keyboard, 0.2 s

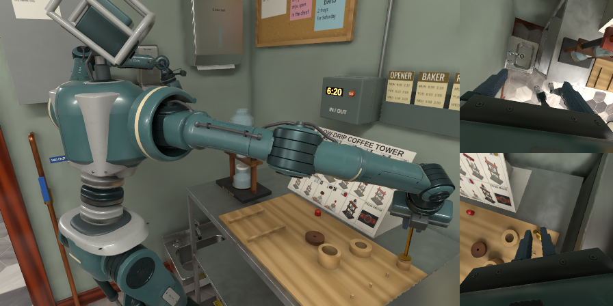R 456 420 599, 29 82 49, 86 0 -52, 18. L -237 219 1282, 29 95 8, 50 -8 -86, 110. Base. Camera 566, -1 33 94, 100 2 0

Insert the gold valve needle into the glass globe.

R> f2
